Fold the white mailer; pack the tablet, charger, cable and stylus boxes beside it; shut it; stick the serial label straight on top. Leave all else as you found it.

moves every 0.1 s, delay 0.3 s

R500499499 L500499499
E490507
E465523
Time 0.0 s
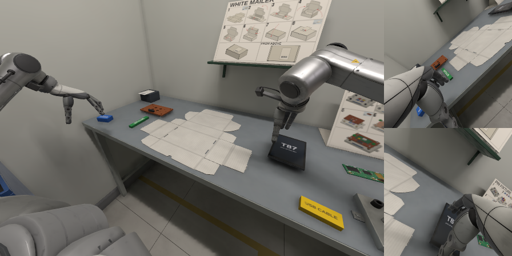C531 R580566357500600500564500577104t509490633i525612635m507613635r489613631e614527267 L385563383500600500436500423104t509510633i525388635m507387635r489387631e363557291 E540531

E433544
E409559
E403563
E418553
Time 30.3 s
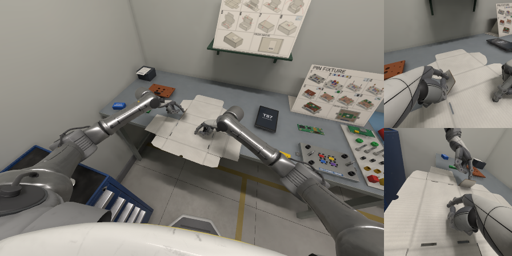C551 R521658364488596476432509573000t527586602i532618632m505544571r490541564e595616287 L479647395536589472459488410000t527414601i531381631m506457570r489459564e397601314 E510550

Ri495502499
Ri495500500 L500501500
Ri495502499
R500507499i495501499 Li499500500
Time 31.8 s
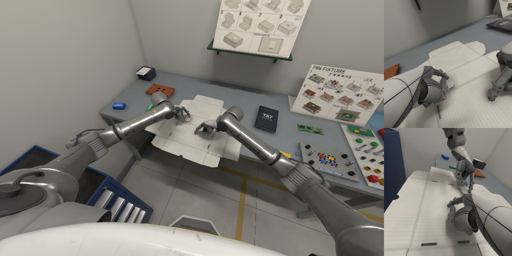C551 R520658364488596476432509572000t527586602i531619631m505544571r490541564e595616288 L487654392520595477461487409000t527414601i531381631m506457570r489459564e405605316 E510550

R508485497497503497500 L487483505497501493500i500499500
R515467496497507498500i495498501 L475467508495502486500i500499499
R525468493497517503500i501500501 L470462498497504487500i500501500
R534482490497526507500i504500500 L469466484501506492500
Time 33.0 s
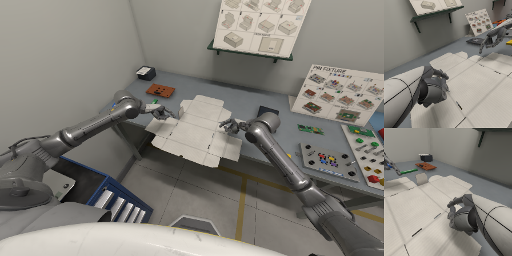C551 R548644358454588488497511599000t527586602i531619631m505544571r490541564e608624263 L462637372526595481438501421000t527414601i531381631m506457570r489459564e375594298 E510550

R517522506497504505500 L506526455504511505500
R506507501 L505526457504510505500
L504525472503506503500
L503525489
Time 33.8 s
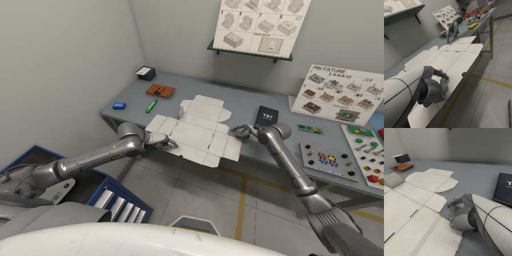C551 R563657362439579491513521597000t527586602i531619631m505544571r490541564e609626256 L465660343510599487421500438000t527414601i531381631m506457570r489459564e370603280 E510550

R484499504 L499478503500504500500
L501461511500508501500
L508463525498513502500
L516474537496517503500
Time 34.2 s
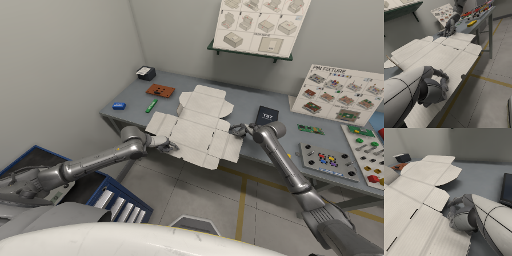C551 R558657364439579490513521597000t527586602i531619631m505544571r490541563e605627259 L465662343511598486420500441000t527414601i531381631m506457570r489459564e371603281 E510550

Ri501500500 L520484545496519504500
L521489548496520504500
L521491547495520504500
L521494545496519504500
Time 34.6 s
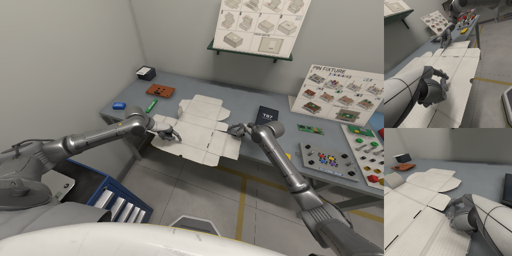C551 R557657364439579491513521597000t527586602i531619631m505544571r490541563e605627259 L469651355504598482409495458000t527414601i531381631m506457570r489459564e374594297 E510550

L517508535497515503500
R500499499 L512523523499510502500
L505527511500505501500
R497498499501501499500 L500521502501501501500
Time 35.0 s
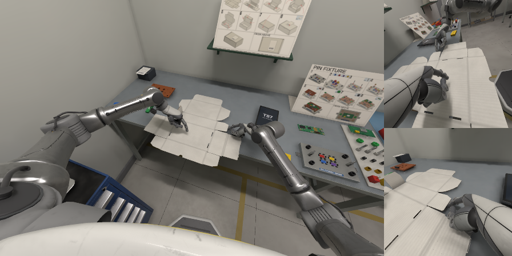C551 R557657364439579491513521597000t527586602i531619631m505544571r490541563e605627258 L477649375492597475402488487000t527414601i531381631m506457570r489459564e394588321 E510550

R487499499505508498500 L499511499
R477498501508515496500
R475489504506512497500
R476480507503506498500 Li497501500
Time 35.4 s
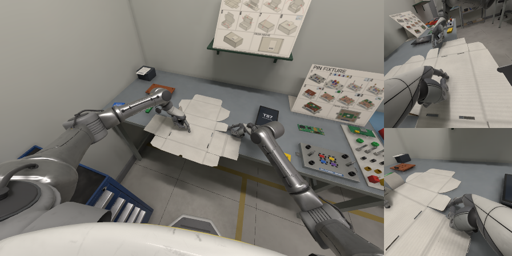C551 R557657364440580493515519597000t527586602i531619631m505544571r490541563e604628258 L479658380490596475401488494000t527414601i533380631m506457570r489459564e406591327 E510550

R474480509501502498500i502500500
R473482511499500498500 Li496502500
R471486512498499495500 Li496502501
R469491512497499492500 Li495502501
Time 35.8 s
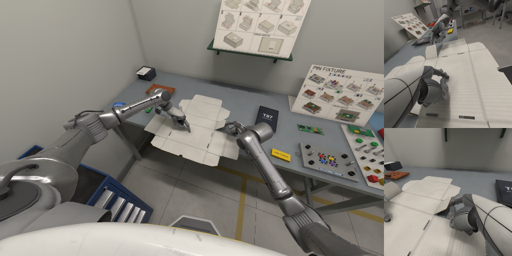C551 R546652367444582508531512595000t527586602i531619631m505544571r490541564e593634257 L480658381492596475401490494000t527414601i533381631m506457570r489459564e407592327 E510550

R469499512496500490500 Li495501501
R470507512495500487500e485486534 Li495503502
R473515511495499486500e492482534 Li494503502
R479519509495500487500e493483530
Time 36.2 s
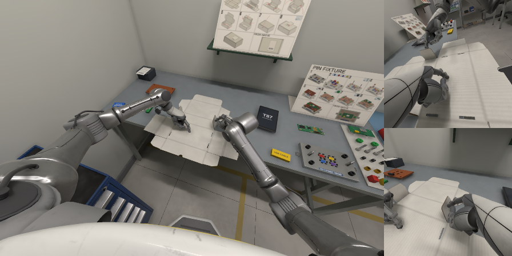C551 R534647373451587505531513594000t527586602i531619631m505544571r490541564e585632268 L480658380492596475401490494000t527414601i533381630m506457570r489459564e407592327 E510550

R488513504497500492500i500499500e496489518 L500507497
R497503501 Li494503501
hold
Li493503501
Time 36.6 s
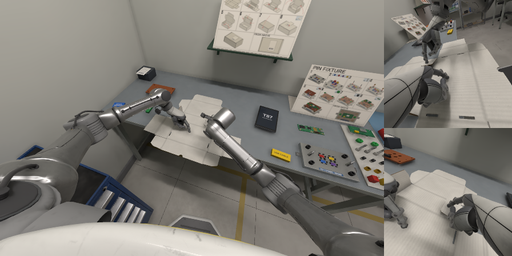C551 R524654377469595498534513593000t527586602i532619631m505544571r490541564e580626282 L480658380492596475401490494000t527414601i533381631m506457570r489459564e407592326 E510550

Li494503501
hold
Li494504502
Ri499500500
Li493504502
hold
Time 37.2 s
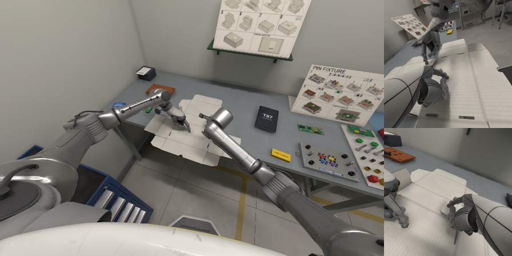C551 R523654377470595498534513593000t527586602i532619631m505544571r490541564e580625283 L480658380492596475401490494000t527414601i532381631m506457570r489459564e407592326 E510550

R501501500
R501502501
hold
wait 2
R514481496503499508500
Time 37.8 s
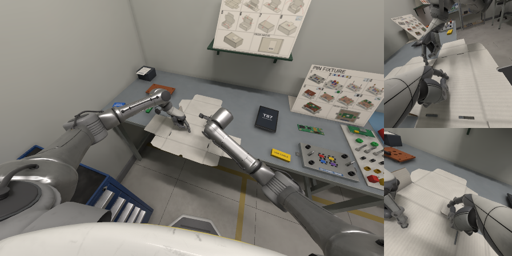C551 R523655377470595497534513593000t527586602i531619631m505544571r490541564e579625283 L480658380492596475401491494000t527414601i531381631m506457570r489459564e407592326 E510550

R526464490506498516500 Li493504501
R526467476507498517500
R518478463506498514500 Li493505501
R509490454506498512500e520517451
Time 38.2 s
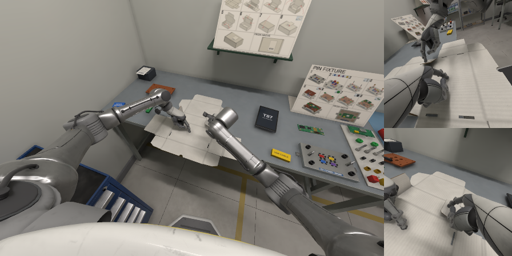C551 R527649376462593500532513594000t527586602i531619631m505544571r490541564e582625281 L480658380492596475401491495000t527414601i532380631m506457570r489459564e407592326 E510550

R504500448505498510500e516517444
R502504446504498509500e511515440 Li494505502
R502504445505498509500e510512437
R502504445505497509500e509508435
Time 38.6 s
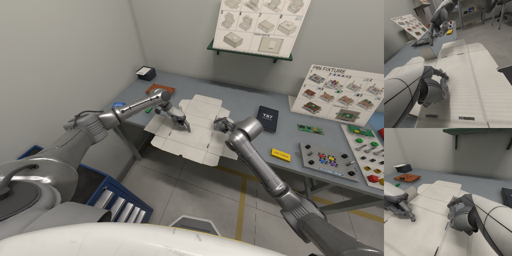C551 R532641360444583508527509596000t527586602i531619631m505544571r490541564e593631263 L480658380492596475401491494000t527414601i531381630m506457570r489459564e407592327 E510550

R502504445505497509500e507503433
R502504445505497509500
R500506446504497510500
R490512453504498511500
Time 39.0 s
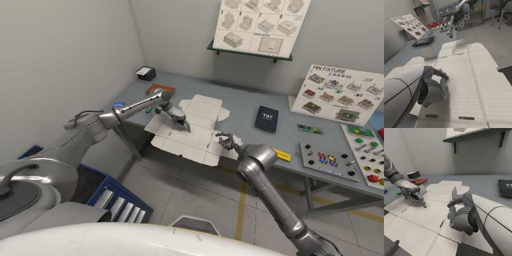C551 R532642333433573513523503597000t527586602i531619631m505544571r490541564e597637228 L480658380492596475401490494000t527414601i531381631m506457570r489459564e407592327 E510550

R478518461504499512500 Li494505502
R468525471503499512500
R462529478502499513500
R460531481502500513500
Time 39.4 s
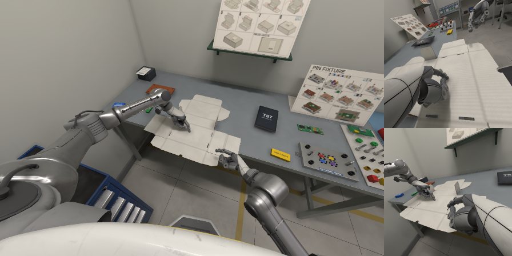C551 R529645315424563515520500598000t527586602i531619631m505544571r490541564e597635206 L480658381492596475401490494000t527414601i531382631m506457570r489459564e407592327 E510550

R461532484502500513500
R467537494502500512500 Li494505502
R477541507502500510500
R494530525501500507500
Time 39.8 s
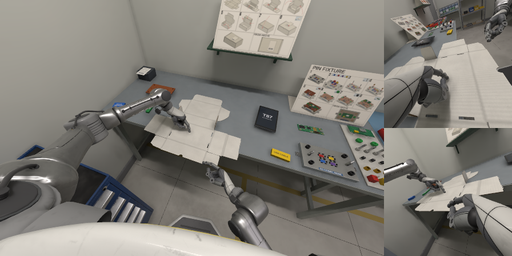C551 R512658305413547517519500598000t527586602i531619631m505544571r490541564e584635191 L480658381492596475401490494000t527414601i531381631m506457570r489459564e407592327 E510550

R506514537
R501492526499501499500
R490474509499503495500 Li494505502
R484466504499505491500i501500500
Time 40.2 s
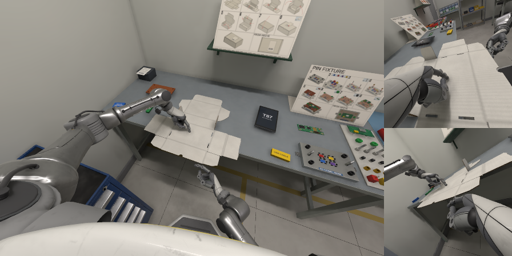C551 R504671312408534518519500598000t527586602i531619631m505544570r490541564e581638198 L480658381492596475401490494000t527414601i531381631m506457570r489459564e407592327 E510550

R482465509498507488500
R485467517497508486500e437502504
R488470522496508486500i503501500e455503519
R494474527496507487500e479506534
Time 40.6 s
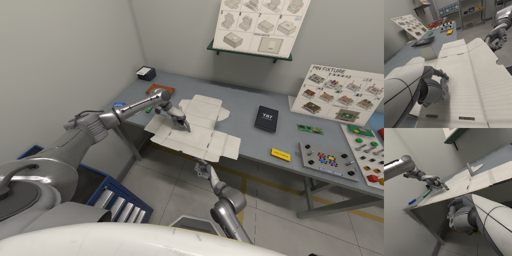C551 R500661317412542522524500597000t527586602i529618631m505544570r490541564e570641199 L480658381492597475401491494000t527414601i531381631m506457570r489459564e407592327 E510550

R499478531497505488500i503503499e499508546
R506485533497502489500e518509554 Li496506502
R511493534497500490500e532506559
R514502534497500490500i502505498e538502558 Li496506502
